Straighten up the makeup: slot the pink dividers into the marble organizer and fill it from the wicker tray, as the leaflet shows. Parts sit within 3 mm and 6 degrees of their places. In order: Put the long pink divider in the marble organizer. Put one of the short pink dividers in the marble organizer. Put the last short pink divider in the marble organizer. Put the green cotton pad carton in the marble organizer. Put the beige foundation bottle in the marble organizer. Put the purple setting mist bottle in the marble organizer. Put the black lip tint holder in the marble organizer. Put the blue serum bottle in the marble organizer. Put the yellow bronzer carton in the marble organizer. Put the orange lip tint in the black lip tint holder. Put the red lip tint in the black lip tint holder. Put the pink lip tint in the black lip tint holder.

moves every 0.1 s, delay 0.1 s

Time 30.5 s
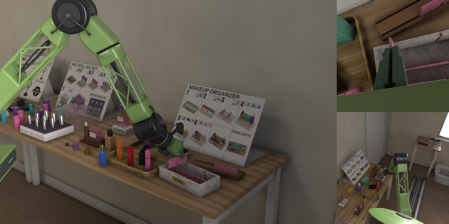C519 R516681626552570549568500427003e422539603

R500506499
R500506500
R500506500
R500506500
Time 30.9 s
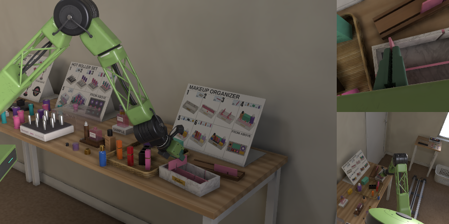C519 R516684625552570549568500427003e423540603

R500506500
R500506500
R500505500
R500505500
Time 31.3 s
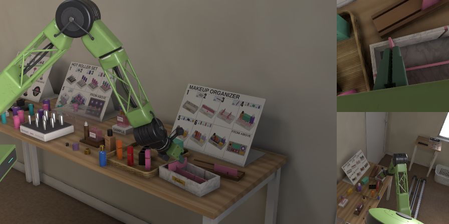C519 R516686625552570549568500427003e425542603

R500505500
R500505500
R500506500
R500506500
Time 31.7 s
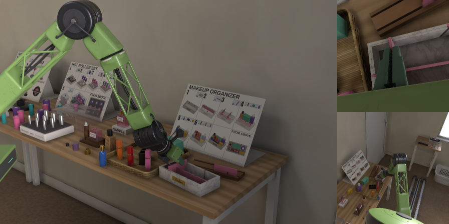C519 R516689625552570549568500427003e426544603

R500506500
R500506500
R500506500
R500505500
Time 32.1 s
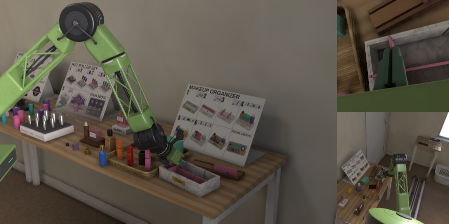C519 R516691625552570549568500427003e428546603

hold
hold
R500500500500500500510
R500500500500500500507
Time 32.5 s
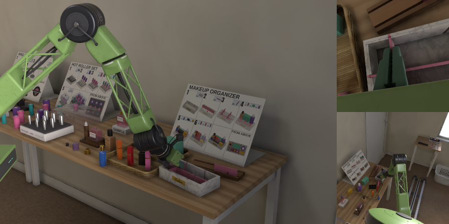C519 R516692625552570549568500427003e428546602

hold
hold
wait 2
R500494500
R502487499499502500500
